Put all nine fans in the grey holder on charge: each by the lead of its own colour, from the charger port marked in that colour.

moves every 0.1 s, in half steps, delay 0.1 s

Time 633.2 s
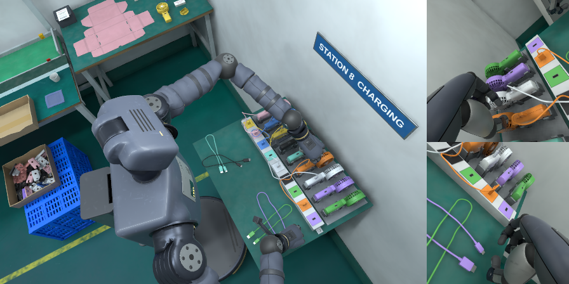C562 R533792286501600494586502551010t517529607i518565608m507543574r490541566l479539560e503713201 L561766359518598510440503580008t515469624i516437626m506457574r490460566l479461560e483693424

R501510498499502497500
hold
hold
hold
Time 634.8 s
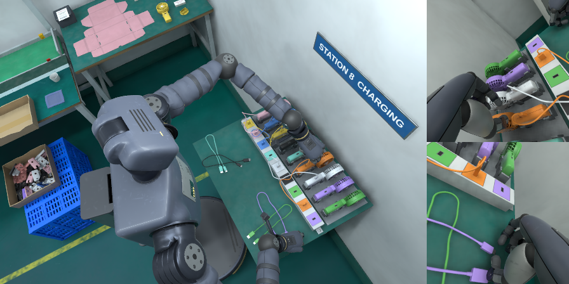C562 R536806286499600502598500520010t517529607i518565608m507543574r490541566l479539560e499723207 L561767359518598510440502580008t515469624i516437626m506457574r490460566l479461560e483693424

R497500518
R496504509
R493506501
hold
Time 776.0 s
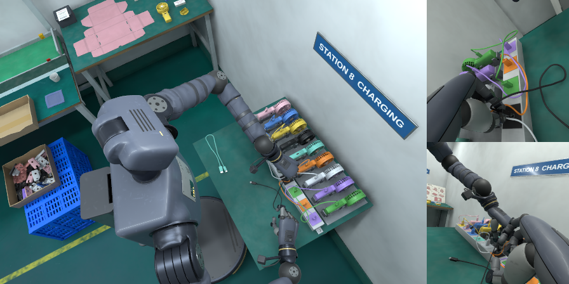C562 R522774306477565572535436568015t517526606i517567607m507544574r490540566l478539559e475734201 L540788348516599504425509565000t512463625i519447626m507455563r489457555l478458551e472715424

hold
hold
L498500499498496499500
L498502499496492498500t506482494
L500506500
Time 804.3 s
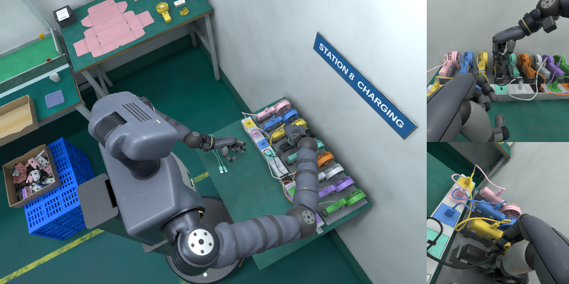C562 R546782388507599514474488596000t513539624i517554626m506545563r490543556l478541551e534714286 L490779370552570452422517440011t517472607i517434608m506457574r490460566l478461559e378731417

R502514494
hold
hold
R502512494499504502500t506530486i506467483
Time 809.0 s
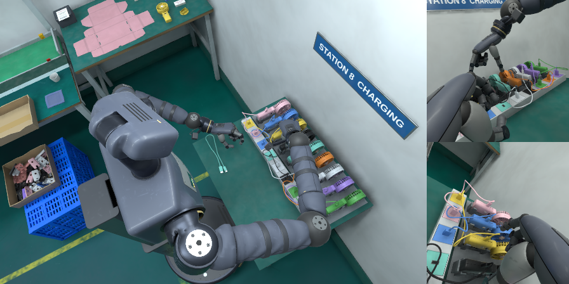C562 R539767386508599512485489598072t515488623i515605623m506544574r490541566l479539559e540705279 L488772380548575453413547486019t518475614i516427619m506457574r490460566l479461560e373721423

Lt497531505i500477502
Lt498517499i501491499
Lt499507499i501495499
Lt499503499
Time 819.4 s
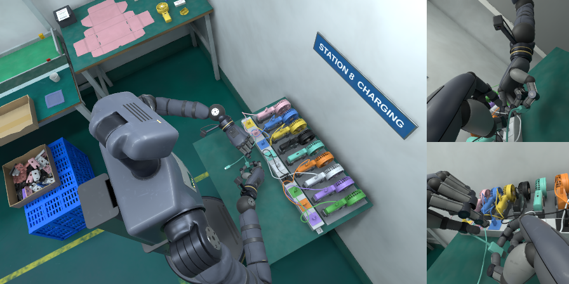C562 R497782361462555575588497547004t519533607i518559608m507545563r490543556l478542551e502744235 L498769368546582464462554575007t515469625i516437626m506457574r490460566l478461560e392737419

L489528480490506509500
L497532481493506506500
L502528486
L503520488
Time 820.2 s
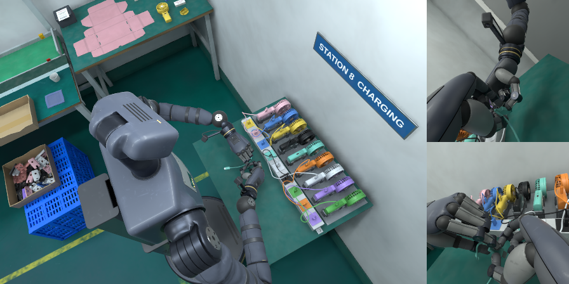C562 R497782361462555575588497547004t518533607i518559608m507545563r490543556l478542551e502744235 L496777362539581457462557573007t515469625i516437626m506457574r490460566l478461560e394741415

hold
Li500501500
Lt500497501i500505500
hold
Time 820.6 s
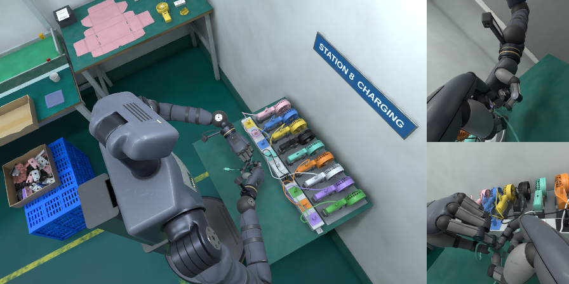C562 R497782361462555575588497547004t518533607i518559608m507545563r490543556l478542551e502744235 L496777362539581457462557573008t515470624i516437626m506457574r490460566l478461560e394741415

Lt500496501i500506500
Lt501495500i501506500
Lt500494500i500501500
R500500500 Lt500494499i500500499
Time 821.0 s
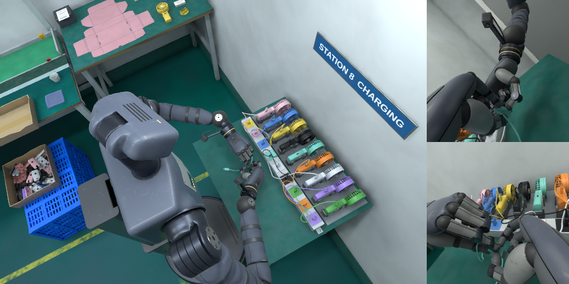C562 R497782361462555575588497547004t518533607i518559608m507545563r490543556l478542551e502744235 L496777362539581457462557573002t515466625i516442626m506457574r490460566l478461560e394741415

Lt500494500
Lt500496499i501507499
Lt501492497i502512497m500500498r500500498l501500499
Lt501486494i503518494m500500497r500500497l501500497
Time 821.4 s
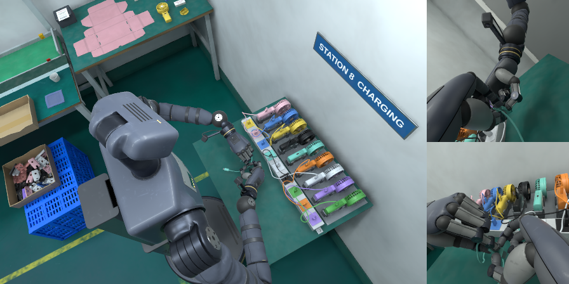C562 R498782361462555575588497547004t518533607i518559608m507545563r490543556l478542551e502744235 L496777362539581457462557573000t515462625i516442626m506457574r490460566l478461560e394741415

Rt500514493 Lt501485494i503518493m500500497r500500497
Rt500507497i502493496 Lm500500497r500500497l501500497
Rt500499500i500500501 Lm500500497r500500497
Rt500498500i499502500 Lm500500497r500500497l500500498
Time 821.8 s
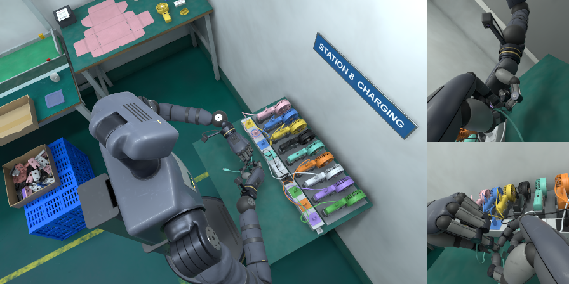C562 R497782361462555575588497547004t518533607i518559608m507545563r490543556l478542551e502744235 L496777362539581457462557573000t515461624i516444626m506456570r490460562l479461556e394741415

Rt500497500i499503499 Lm500500497r500500497l500500498
Rt500496500i499504499
Rt499495500i499506500m500499503r500498502l500499501 Lt502485495i503517494m500500497r500499497l500499498
Rm500499507r500499503l501497503
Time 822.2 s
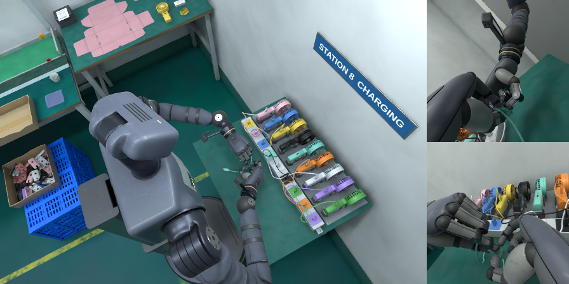C562 R498782361462555575588497547010t518529607i518563608m507545563r490543556l478542551e502744235 L496777362539581457462557573000t515461624i516444626m506456567r490460559l479461554e394741415

Rm500498507r500500505l501498505 Lm500500497l500499498
Rm500500506r500499506l500499503
Rm500500504r500499503l500500502 Lm500499498r499499499l500499499
R503500493t500501500r500500502l500500502
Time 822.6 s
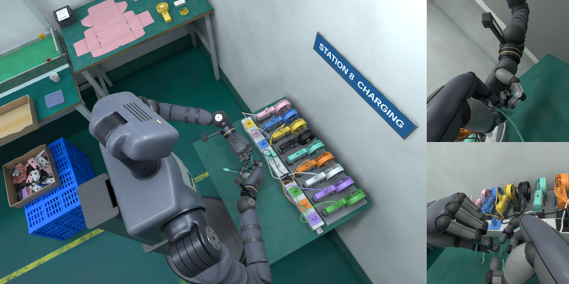C562 R498782361462555575588497547015t517526607i517567608m507543571r490541561l479539555e502744235 L496777362539581457462557573000t514462624i516445626m507456564r490459557l479459552e394741415

R510502482m500500502r500500502
R516504472499498502500r500499503l501500502 Lr500498499l500499500
R519504465497494503500r500500502
R515506465493488506500r500500502l500500502 L504490506502500501500
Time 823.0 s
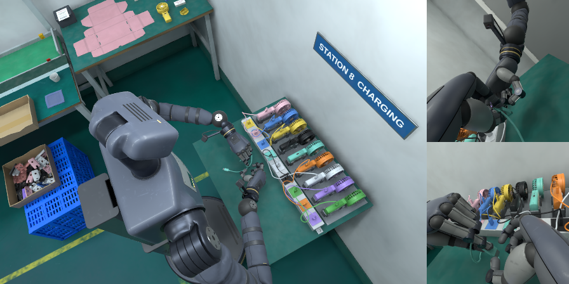C562 R499783358461555574588497548014t517526607i517567608m507543574r490540564l479539558e503742232 L496777362539581457462557573000t514462624i516445626m507455563r490458556l478458551e394741415

R503508471488482508500 L507476514505500504500
R499506482488484508500l500500501 L522470520512500507500
R501502492 L540474528523500512500e553482533
L555478529531502515500
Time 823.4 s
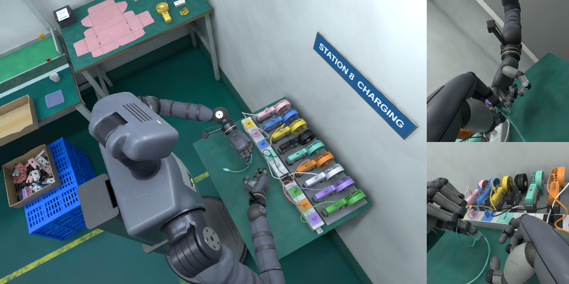C562 R501784351452558566582505556014t517527607i517567608m507543574r490540566l478539559e513733230 L499773365537584461460552575000t514462624i516445626m507455563r490457556l478458551e397738419

L562484528532502516500
R500500500 L567492526534500517500
L569500527534500517500
L567508526532500516500
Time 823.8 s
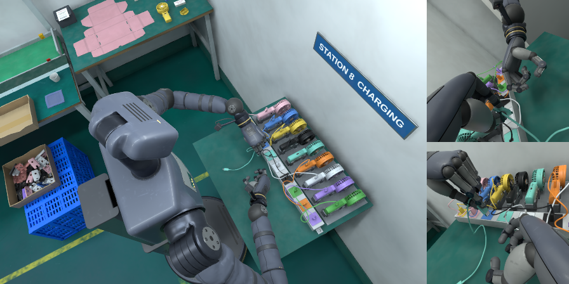C562 R501784351451558565582506557014t517527607i517567608m507543574r490540566l479539560e514732230 L511771372526595482456528586000t514462624i516445626m507455563r490457556l478458551e416735425

L565514525531500515500
L556522521523500512500
L541528515515502506500
L524532510
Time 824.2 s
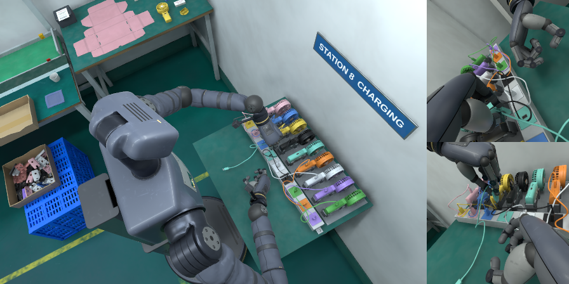C562 R501785351451558565582506557014t517527607i517567608m507543574r490540566l479539560e514732230 L525774379515599503455504589000t514462624i516445626m507455563r490457556l478458551e435733423

L509530504502500501500
L500526500
L498520499
L498512499
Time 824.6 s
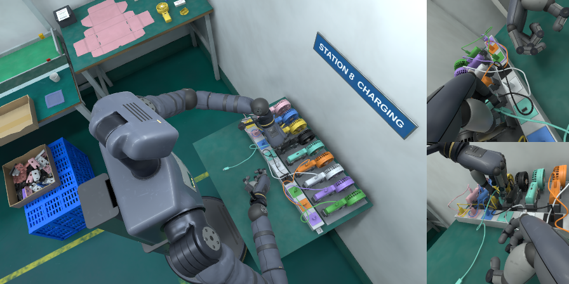C562 R501784351451558565582506557014t517527607i517567608m507543574r490540566l479539560e514732230 L528780380513599506455500589000t514462624i516445626m507455563r490457556l478458551e438734420

hold
hold
L497502501
L494514500493496497500
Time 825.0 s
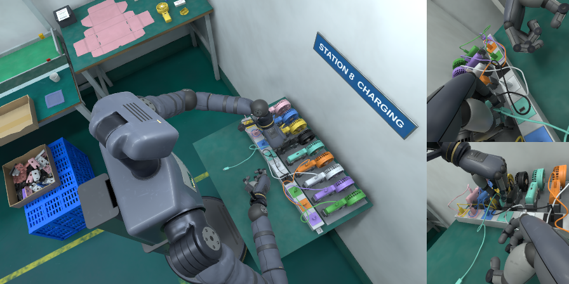C562 R501784351451558565582506557014t517527607i517567608m507543574r490540566l479539560e514732230 L528782380513599506455500589000t514462624i516445626m507455563r490457556l478458551e438734420

L487526495486492496500
L482524492488492497500
L480514492494496498500
L485506494498498499500
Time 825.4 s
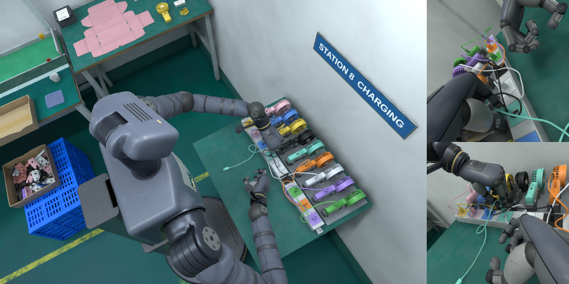C562 R501785351451558565582506557014t517527607i517567608m507543574r490540566l479539560e514732230 L526786379515599500451507587000t514462624i516445626m507455563r490457556l478458551e433737419

hold
L500500500
hold
hold
L502502501498500499500
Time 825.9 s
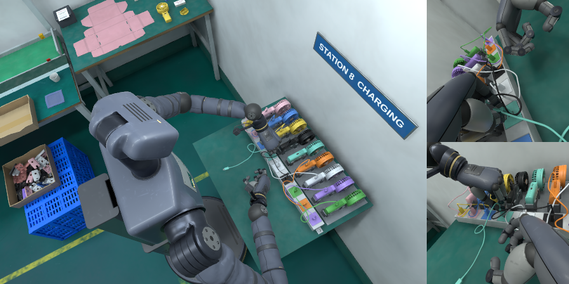C562 R501785351451558565582506557014t517527607i517567608m507543574r490540566l479539560e514732230 L524787378515599499451508587000t514462624i516445626m507455563r490457556l478458551e431738419

L504504500
L505506498
L505508498
L502510501
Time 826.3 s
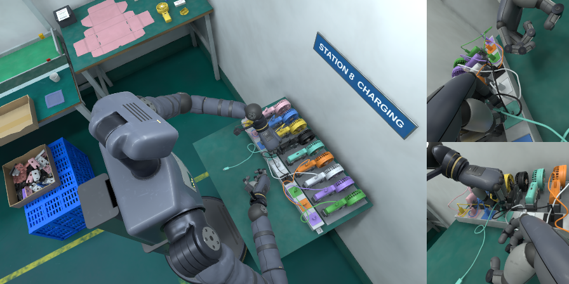C562 R501784351451558565582506557014t517527607i517567608m507543574r490540566l479539560e514732230 L525788378515599499451509586000t514462624i516445626m507455563r490457556l478458551e431738419

L497510501
L497510501
L497508501
hold
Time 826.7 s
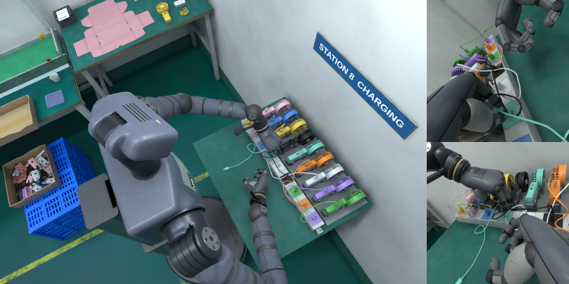C562 R500784351451558565582506557014t517527607i517567608m507543574r490540566l479539560e514732230 L525789378516599499451509587000t514462624i516444626m507455563r490457556l478458551e432738418

hold
L499508502500498500500t503481493i504520492m500500501r500500501
L499508502500494500500t504471487i506530485l501501501
L499510502501492503500t505465482i508536480
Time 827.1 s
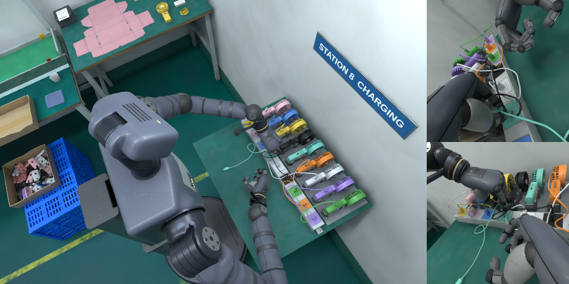C562 R501784351451558565582506557014t517527607i517567608m507543574r490540566l479539560e514732230 L525789378516599499450509586000t514462624i516445626m507455563r490457556l478458551e431738418

L498514504501494503500
L497516503500496500500i508536479m500500499r500500499l500500499
L496518505
L496520505
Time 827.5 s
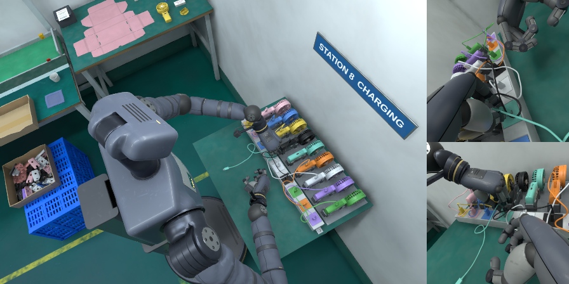C562 R500784351451558565582506557014t517527607i517567608m507543574r490540566l479539560e514732230 L525789378516599499446510584000t513460624i516444626m507455563r490457556l478459552e430739418

L496522505501500503500
L495524507
L495526507
hold
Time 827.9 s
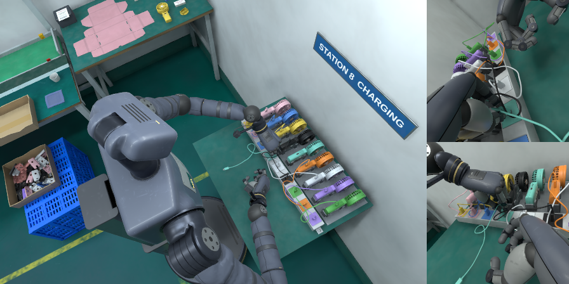C562 R500784351451558565582506557014t517527607i517567608m507543574r490540566l479539560e514732230 L525790378517599499446510584000t513460624i516444626m507455563r490457556l478459551e430739418

hold
hold
L500510504t506467483i508536480
L502502501t504476489i505527487m500500502r500501502l500501501
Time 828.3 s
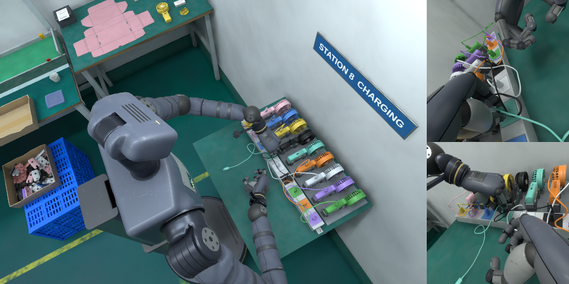C562 R500784351451558565582506557014t517527607i517567608m507543574r490540566l479539560e514732230 L525791378517599499446510584000t513460624i516444626m507455563r490457556l478459551e430739418

L502500501t503495497i502507496m500501504r500502507l501502505
Lt501508500i499493499m500501509r500502506l501503506
L500494500t501510500i498491499m500501505l501501506
L500484500t501511501i498491500r500500502
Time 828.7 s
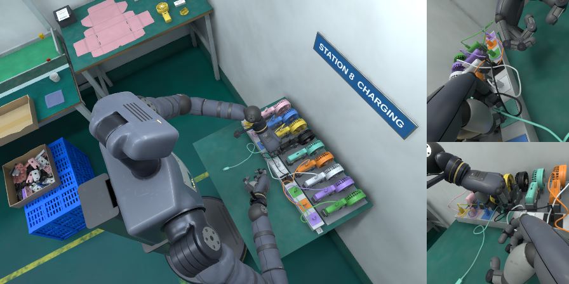C562 R501785351451558565582506557014t517527607i517567608m507543574r490540566l479539560e514732230 L525791378516599499446509584000t515463623i517442625m507456568r490459561l479461555e430739418

L500476500t500505501i499496500m500500502r500500502l500499503
L500472500t500501500r500500502
L497464501t500499500i500501500r500500502l500500501
L494454500m500500502r500500502
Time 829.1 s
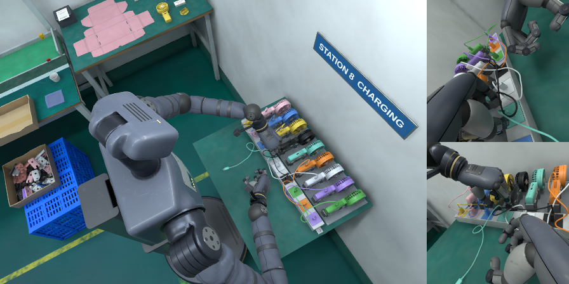C562 R501784351451558565582506557014t517527607i517567608m507543574r490540566l479539560e514732230 L525786378516599499446509584011t515472624i515435625m507457572r490460564l479461560e430738419

L484448496500504500500
L477452493500508500500
L482470497m499500501
L493490497500504500500
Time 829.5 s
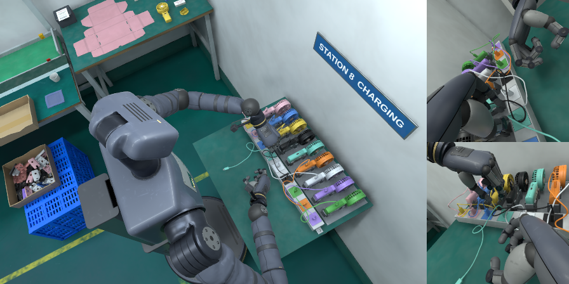C562 R501784351451558565582506557014t517527607i517567608m507543574r490540566l479539560e514732230 L522776377516599499449509585010t515471624i515436625m507457573r490460566l479461560e429735423

hold
hold
hold
Lt500504501i500494501
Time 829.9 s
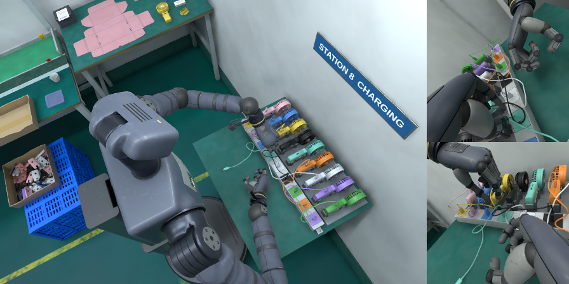C562 R501785351451558565582506557014t517527607i517567608m507543574r490540566l479539560e514732230 L521774377516599499450509586010t515471624i515436625m506457574r490460566l479461560e429735423

Lt500516502i499481502
Lt499530501i499468500
Lt500534498i500467497
Lt500525496
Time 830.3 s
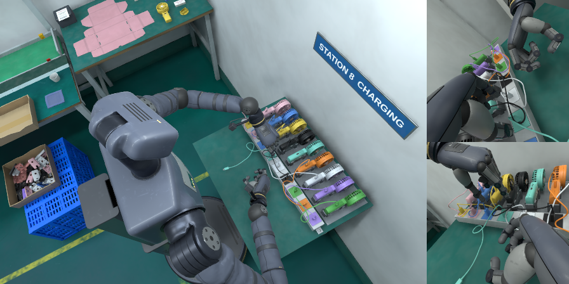C562 R501784351451558565582506557014t517527607i517567608m507543574r490540566l479539560e514732230 L521774377516599499450509586046t515494627i514409627m506457574r490460566l479461560e429735423

hold
hold
hold
hold
hold
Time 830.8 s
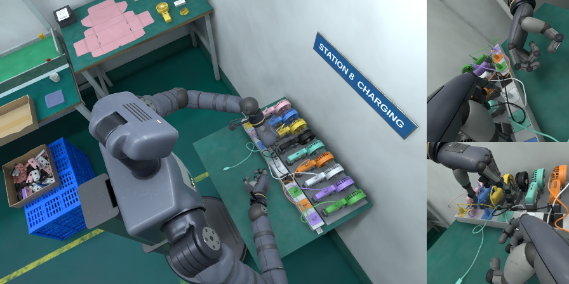C562 R501784351451558565582506557014t517527607i517567608m507543574r490540566l479539560e514732230 L521774377516599499450509586072t515512623i515395624m506457574r490460566l479461560e429735423

Rt500498502i499502503
Rt500491510i498511512
Rt502477516i498525516
Rt500468513i499532510
Rt500473505i501521503
Rt497486500i501511499
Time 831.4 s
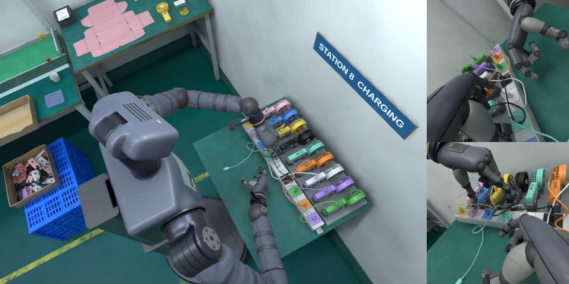C562 R501784351451558565582506557050t519504623i514595625m507543574r490540566l479539560e514732230 L521774377516599499450509586072t515512623i515395624m506457574r490460566l479461560e429735423

Rt497493499
hold
hold
hold
R500498500t500506502i500495502 L492492499502516501500t500488502i500505502
